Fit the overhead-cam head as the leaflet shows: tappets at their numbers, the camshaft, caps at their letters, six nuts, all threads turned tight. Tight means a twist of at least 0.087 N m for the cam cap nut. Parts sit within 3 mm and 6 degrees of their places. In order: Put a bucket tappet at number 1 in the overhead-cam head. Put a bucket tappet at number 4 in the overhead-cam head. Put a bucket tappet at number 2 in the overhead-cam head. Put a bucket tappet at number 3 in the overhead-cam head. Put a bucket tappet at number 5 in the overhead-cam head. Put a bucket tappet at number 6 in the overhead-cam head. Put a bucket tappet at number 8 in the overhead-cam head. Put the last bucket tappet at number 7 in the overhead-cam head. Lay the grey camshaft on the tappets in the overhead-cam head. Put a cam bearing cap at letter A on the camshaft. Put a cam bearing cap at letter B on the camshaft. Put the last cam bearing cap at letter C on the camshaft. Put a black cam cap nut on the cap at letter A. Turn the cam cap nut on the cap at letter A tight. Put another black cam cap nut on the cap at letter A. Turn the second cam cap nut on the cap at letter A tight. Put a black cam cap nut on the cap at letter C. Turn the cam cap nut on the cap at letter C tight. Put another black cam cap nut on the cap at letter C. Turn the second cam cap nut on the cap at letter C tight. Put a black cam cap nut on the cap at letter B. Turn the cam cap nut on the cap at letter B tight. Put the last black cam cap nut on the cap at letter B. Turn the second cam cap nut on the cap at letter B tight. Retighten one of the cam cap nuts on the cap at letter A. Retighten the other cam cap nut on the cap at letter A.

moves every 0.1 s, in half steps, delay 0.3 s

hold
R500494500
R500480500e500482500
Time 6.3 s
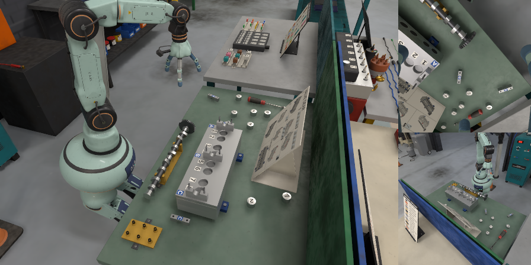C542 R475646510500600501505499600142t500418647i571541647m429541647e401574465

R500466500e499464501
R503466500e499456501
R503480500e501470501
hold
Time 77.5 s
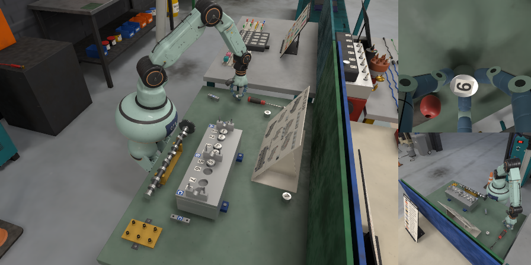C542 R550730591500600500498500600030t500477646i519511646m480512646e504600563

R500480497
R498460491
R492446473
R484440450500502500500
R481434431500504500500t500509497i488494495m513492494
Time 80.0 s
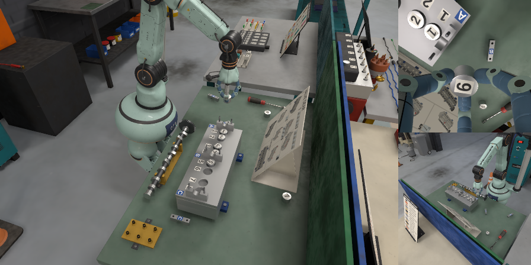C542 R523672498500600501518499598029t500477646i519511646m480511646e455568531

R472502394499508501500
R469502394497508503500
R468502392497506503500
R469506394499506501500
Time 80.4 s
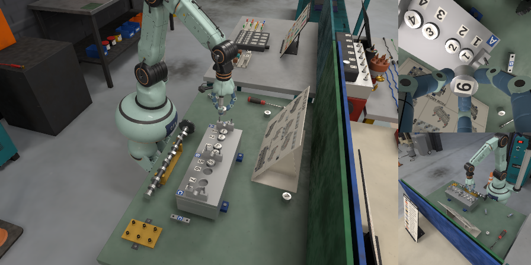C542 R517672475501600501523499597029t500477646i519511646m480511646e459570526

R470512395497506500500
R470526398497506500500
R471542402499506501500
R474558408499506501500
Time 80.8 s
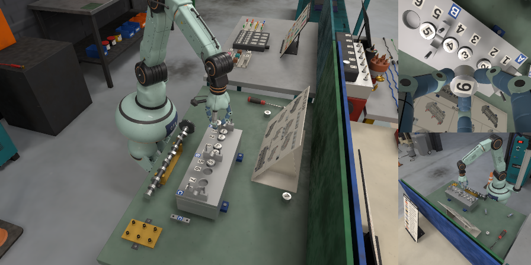C542 R510673452500600501527499596029t500477646i519511646m480511646e463573515

R478566418
R480572432497502500500
R486572448499502499500
R493562471
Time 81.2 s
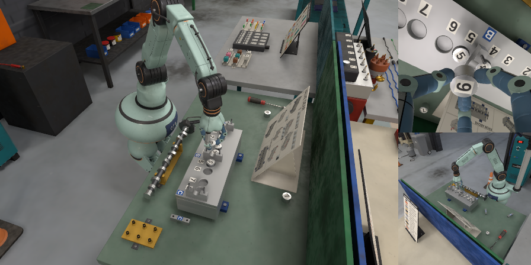C542 R505684433500600501531499595029t500477646i519511646m480511646e468581500

R496548487
R499528496
Rt500510496i489494495m513492493
Rt500508497i491495496m511493495
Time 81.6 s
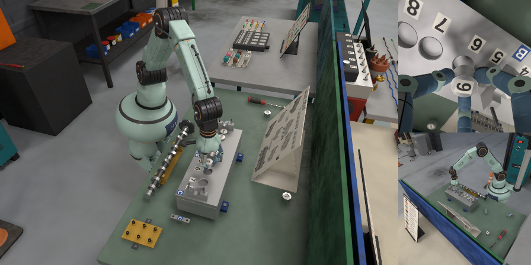C542 R502697426500600501532499595029t500477646i519511646m480511646e471587491

hold
R500500500499500501500
R499508501496500501500
R497516503494500500500
R499518501
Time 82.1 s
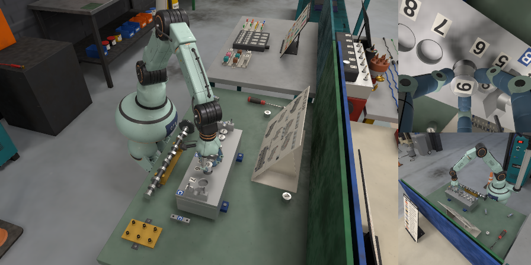C542 R502698425500600500532500595030t500477646i519511646m480511646e471588490

R500516500
R500516500
R500516500t500506498i493496497m508495496
Rt500502499i498499499m503498499
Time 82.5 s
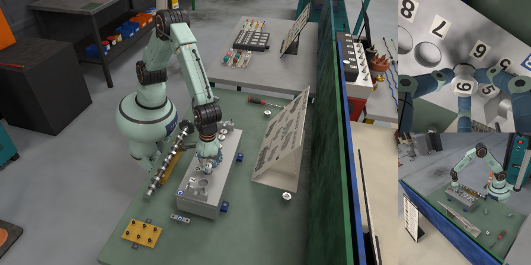C542 R502701425500600497532502595030t500477646i519511646m480511646e471588490

Rt500499500i501500500m499500500
R499500501t500497500i503501500m498501500
Ri502501500
R500500500
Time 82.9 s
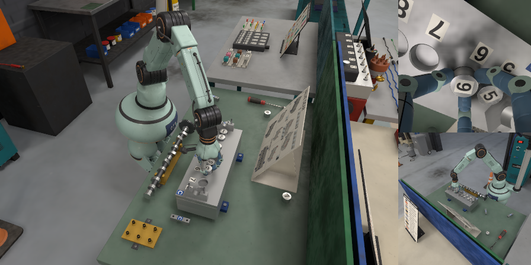C542 R502704425500600497532502595031t500476646i520512646m479512646e472589489

hold
hold
R499480501m499501500
R498458504i501501500m498501500
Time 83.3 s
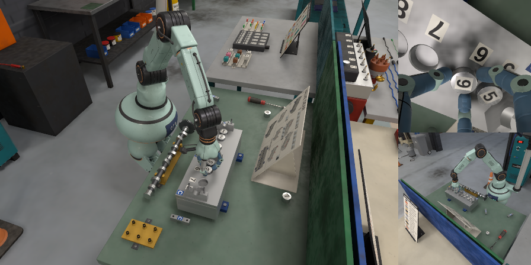C542 R502704426500600497532502595036t500474646i522513646m478513646e472589489

R492438515t500499500i502501500
R487426528t500494500i506503500m495503500
R488420543499502501500
R497422559499506501500
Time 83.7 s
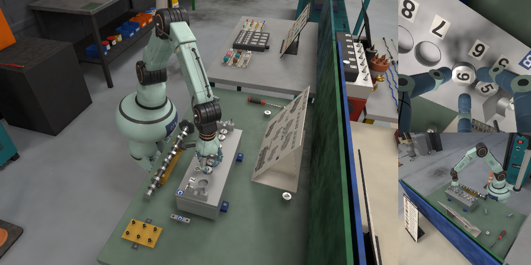C542 R502698426500600497532502595037t500474646i522513646m477514646e471587491

R521446575497510500500
R546472587497514500500t500500501i501501501
R560490591497516500500
R565498590496516498500
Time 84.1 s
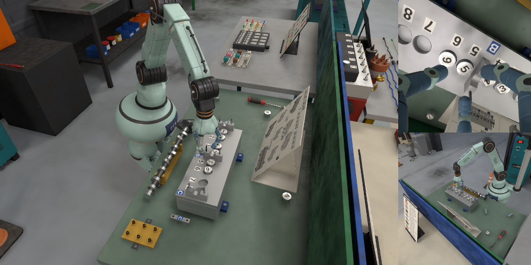C542 R501681439500600495536505593048t500468646i528516646m472516646e464576508

R565500587496516498500
R565500590496516498500
R563502588496516498500
R566500589496516498500
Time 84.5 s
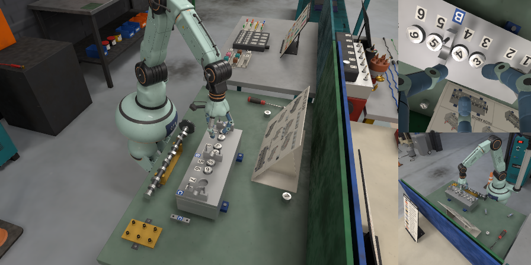C542 R515679459500600491547508588049t500468647i529516647m472516646e464573519

R566500589496516496500
R565500590496516496500
R565502590496516498500
R566502589496516498500
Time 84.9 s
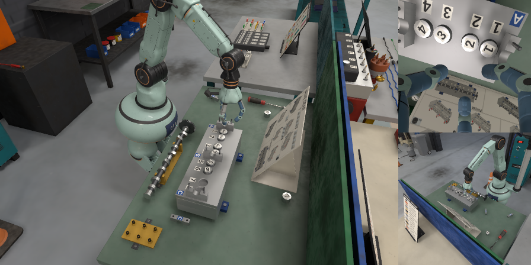C542 R528679478500599487557511581049t500468647i529516647m472516646e465572525

R566504589496516496500
R566508589496516496500
R565516584496514496500
R566526583496514496500
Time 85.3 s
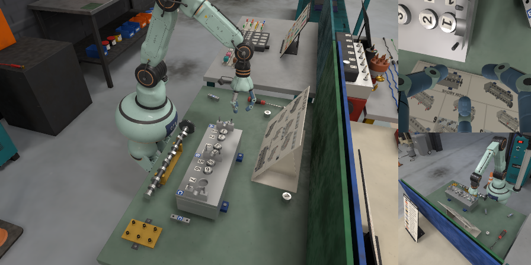C542 R540680495499599483566513574049t500468647i529516647m472516646e469573527

R567538577497512497500
R567548574497512497500
R564556569499512496500
R562564563497510494500
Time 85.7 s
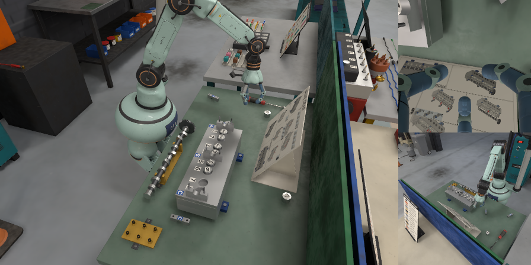C542 R556685516499598479574514565049t500468647i529516647m472516646e483579532

R561570559497508497500
R561572559497508497500
R561570559499508496500
R559572557499508496500
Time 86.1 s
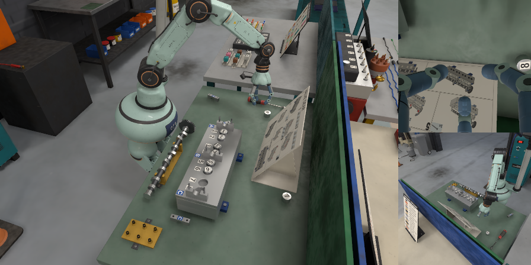C542 R570698530499597477580514559049t500468647i529516647m472516646e498590538

R561572556496510496500
R558568553496508496500
R545552541499506496500
R531538529500504497500
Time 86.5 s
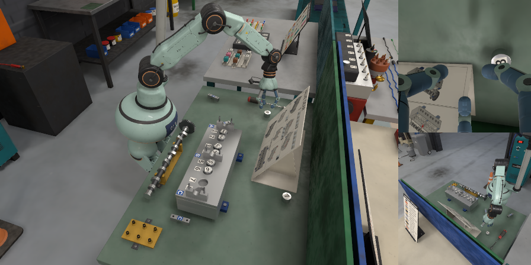C542 R583714543499597475584514552049t500468647i529516647m472516646e512606545

R515518514
hold
hold
hold
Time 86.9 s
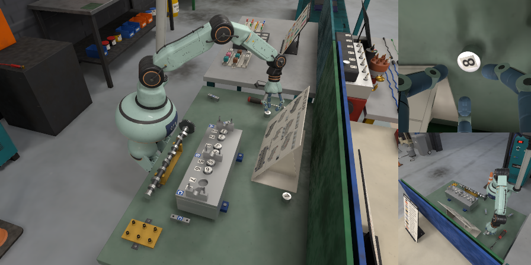C542 R590722550500597474586514549049t500468647i529516647m472516646e518616550

R496508504
R488518508
R485528511
R485532511
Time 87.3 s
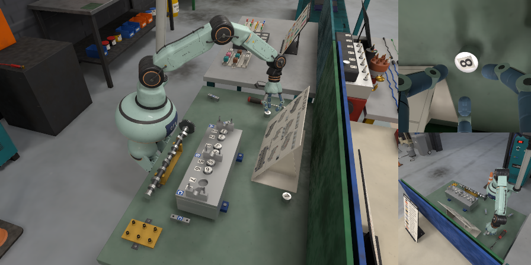C542 R590722550500597474586513550049t500468647i529516647m472516646e518616550

R490532507
R496526501
R500516500
hold
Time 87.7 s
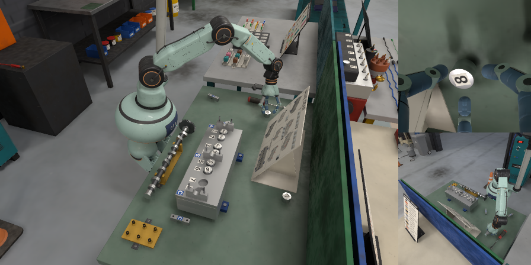C542 R587729552500597474586513550049t500468647i529516647m472516646e519617551

hold
Rt500506500i495497500m504498500
hold
Rt500506500i495497500m504498500
Rt500506500i495497500m504497500
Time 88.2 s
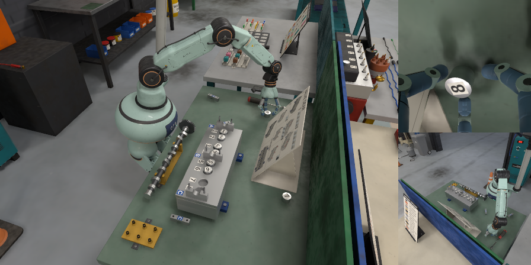C542 R587731552500597474586513550047t500469647i528516647m473516646e519619551

Rt500506500i495497500m504497500
Rt500501500i495497500m500499500
Ri495497499
Ri495497500
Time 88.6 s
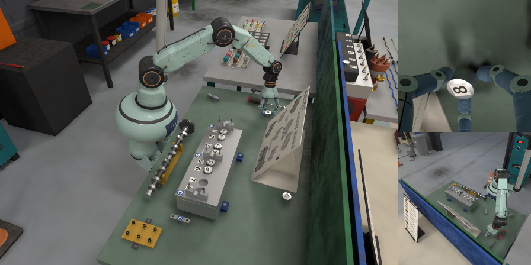C542 R587731552500597474586513550035t500476647i521512647m476514647e519619551

Rt500500499i495497500
Rt500504499i498499499m504498499
Rt500510496i492496495m510495496
Rt500514495i487493492m517491493
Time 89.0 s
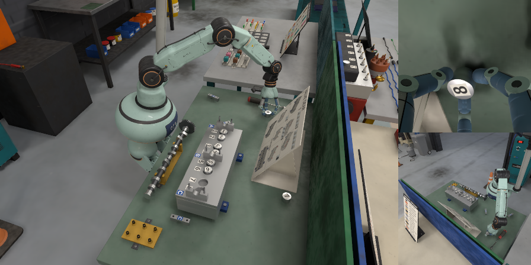C542 R587731552500597474586513550033t500475647i517510647m475514647e519619551

Rt500515494i484491491m518489492
Rt500513495
hold
hold
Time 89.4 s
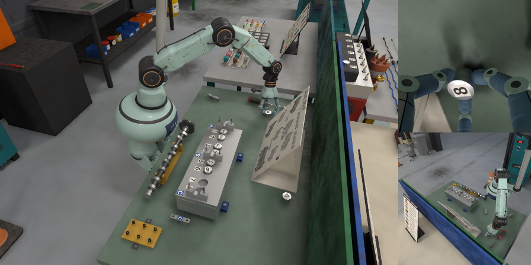C542 R587731552500597474586513550029t500478646i516509646m477514646e519619551

R497482497
R495462491500502500500
R483454467
R471456440500504500500
R462460421500506500500
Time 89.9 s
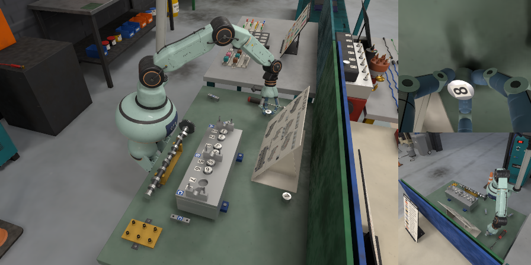C542 R586727551500597474586513549029t500478646i516509646m477514646e518616551

R458464411500506500500
R455464408500506500500
R455464408499506501500m516488492
R455466408499506501500
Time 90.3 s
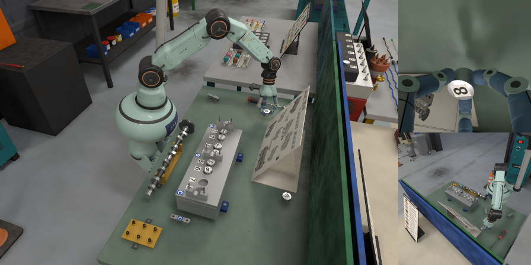C542 R579719535500597474588512546029t500478646i516509646m477514646e511604542

R454466407501506501500
R454466410501506501500
R454464410499506501500
R455464408499506501500
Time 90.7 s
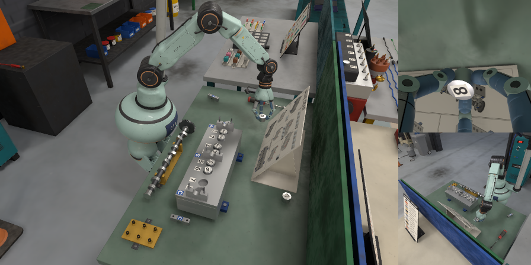C542 R569711515499597475590512543029t500478647i515509646m477514646e503595532

R454466407499506501500
R455466408499506501500
R455466408499506501500
R455464408500508500500
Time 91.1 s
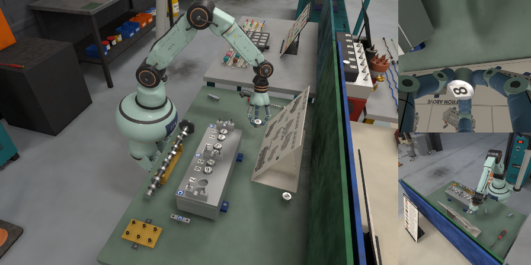C542 R559704495498597475591512539029t500478647i515509646m477514646e495588524

R454466410500508500500
R455466411499506501500
R457466410499506501500
R457464407499506501500
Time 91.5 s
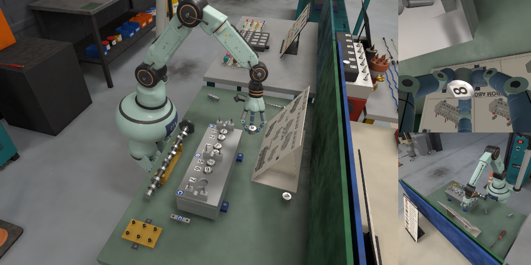C542 R549696475497597476593512534029t500478647i515509646m477514646e487584518

R455466408499506501500
R454468410499506501500
R453468408499506501500
R448474409499506501500
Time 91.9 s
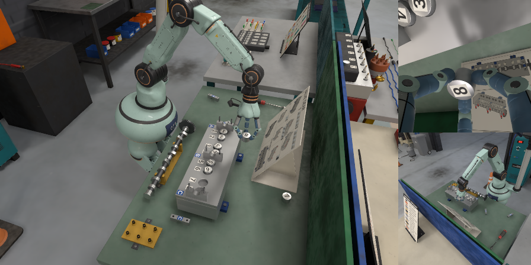C542 R540689455495597475595512530029t500478647i515509646m477514646e482583512

R442484412500506500500
R434494417500506500500
R428500420497506500500i485492492m516487492
R425510425497506500500
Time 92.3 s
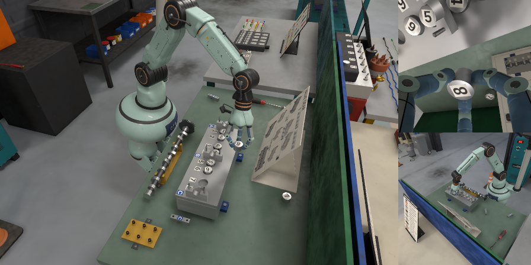C542 R529683435494597476596513526029t500478647i515509646m477514646e478583505

R422518431499506501500
R419526433499506501500
R420530438499506501500
R429536448499506501500
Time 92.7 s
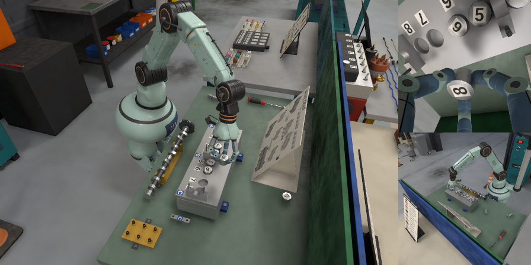C542 R512685418493597476597513522029t500477647i515509646m477513646e474585497

R443542457
R466544474500502500500
R488540489
R497524497t500511496i488494494m514490494
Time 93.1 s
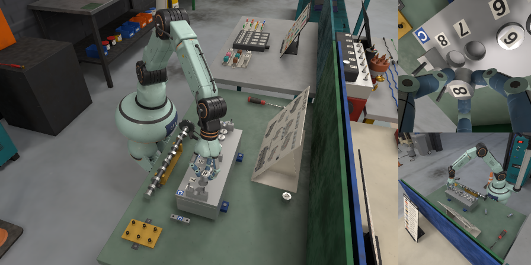C542 R498692407492597476598513518029t500477647i515509646m477513646e471587491

R499508501t500509496i491495495m511491495
Rm512491494
hold
R500502500
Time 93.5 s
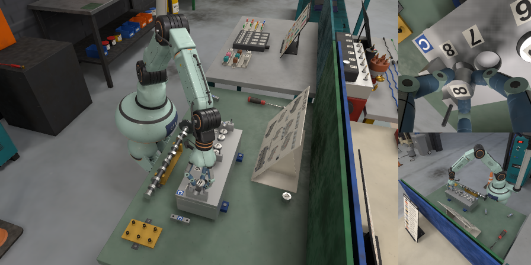C542 R495699405492597476598513517029t500477647i515509646m477513646e471591486

R499508496
R496516493501500501500
R496516493
R499514496
R500512500
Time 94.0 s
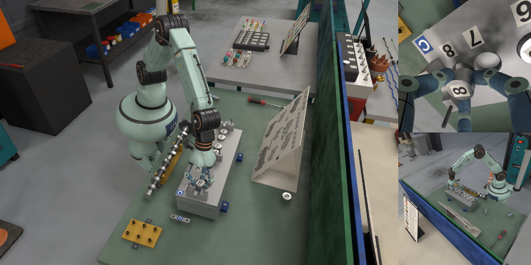C542 R495700404491597476598513517029t500477647i515509646m477513646e471592485

R500512500t500507497i493496497m509493496
R500508500t500503499i498499499m503498499
Rt500499500i501501500m499501500
Rt500497500i503501500m498502500
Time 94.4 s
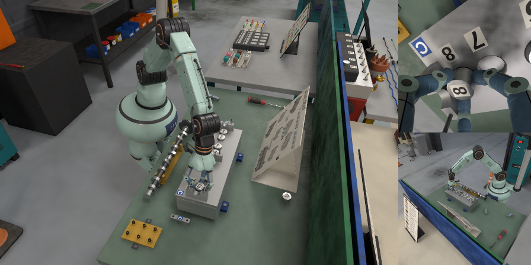C542 R495703404491597476598513517029t500477647i515509646m477513646e472593484

Rt500495500i504502500m497502500
Ri504502500
Rm499500500
Rm501499500
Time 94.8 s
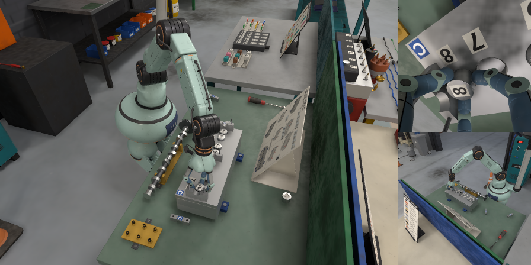C542 R495704404491597476598513517034t500474647i516510646m474515647e472593483

hold
hold
R503482503i504502501m502499500
R511466509i505502501m501500500
R534464520
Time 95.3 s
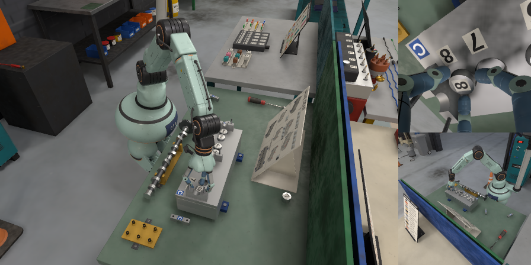C542 R495704404491597476598513517039t500471647i520512646m474515646e472593483

R558472529t500497500i505503500m497502500
R579478537
R588484542i503502500
R590486543
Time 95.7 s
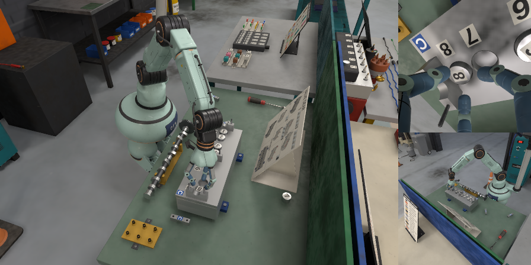C542 R500698407491597476598513517041t500471647i524514647m475514646e473591488

R587486540
R568490531
R546494521
R523498511
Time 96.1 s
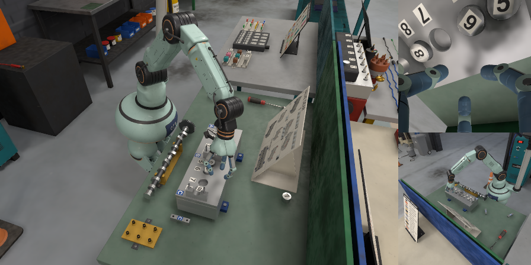C542 R518694416491597476598514517048t500468647i527516646m472516646e480592493

hold
hold
hold
hold
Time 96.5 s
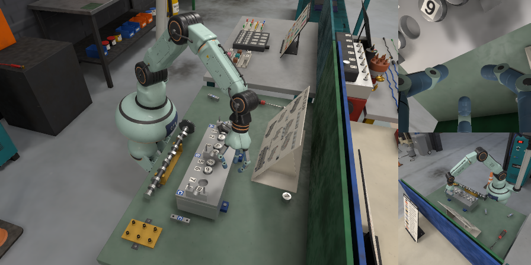C542 R527693420491597477598514517048t500468647i527516646m472516646e483593494

B500497500
B500493500
R499500499 B501490500
B501487500
B500484500
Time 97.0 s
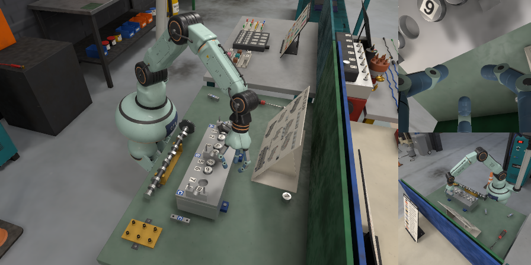C542 R527692420491597476598513517048t500468647i527516646m472516646e482592492

B500480500
B501477500
B501475500
B501472500
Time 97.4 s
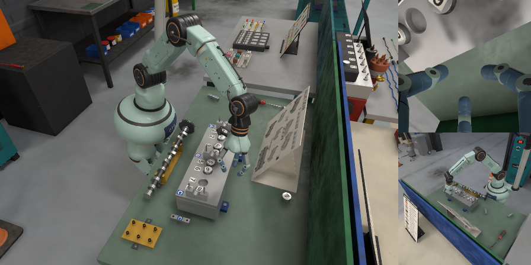C542 R525692414491597476598513517048t500468647i527516646m472516646e480592486

B501469500
B501467500
B501466500
B501465500
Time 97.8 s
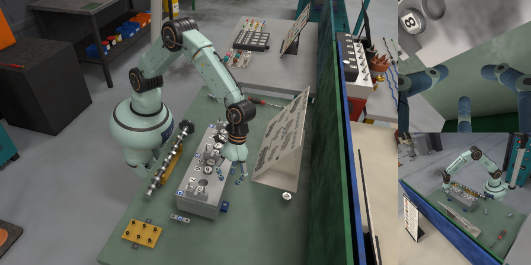C542 R522692404491597477598513517048t500468647i527516646m472516646e478592478

B501463500
B501462500
B501462500
B501461500
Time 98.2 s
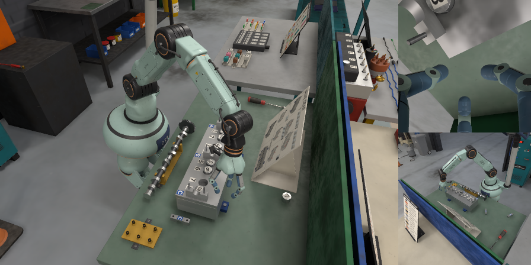C542 R517692388491597477598513517048t500468647i527516646m472516646e472592460

B501460500
B501460500
B502461500
B502463500
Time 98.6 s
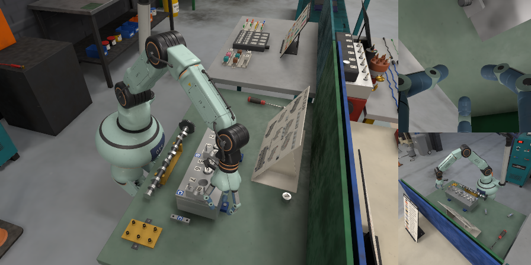C542 R512692372491597477598513517048t500468647i527516646m472516646e467592444

B501463500
B501465500
B501466500
B501468500
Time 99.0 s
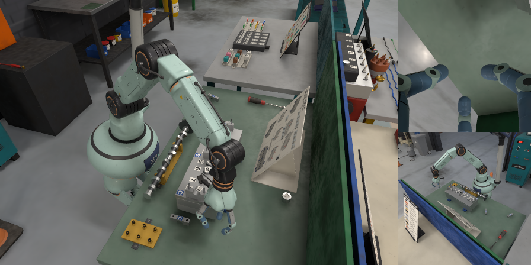C542 R508692356491597477598513518048t500468647i527516646m472516646e463592428

B501470500
B501473500
B500476500
B500478500
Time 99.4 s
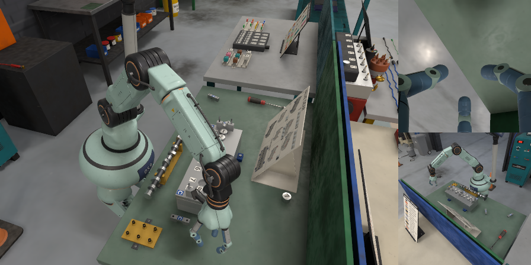C542 R504693344491597477598513518048t500468647i527516646m472516646e460592417

B501481500
B501484500
B500487500
B500491500
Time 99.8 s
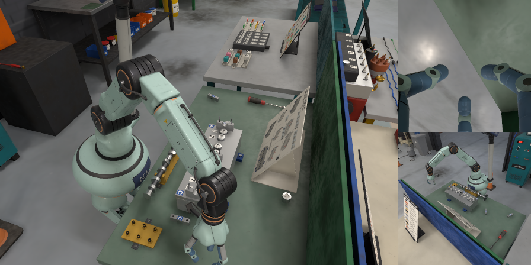C542 R500692332491597477598513518048t500468647i527516646m472516646e456592405

B500494500
hold
hold
hold
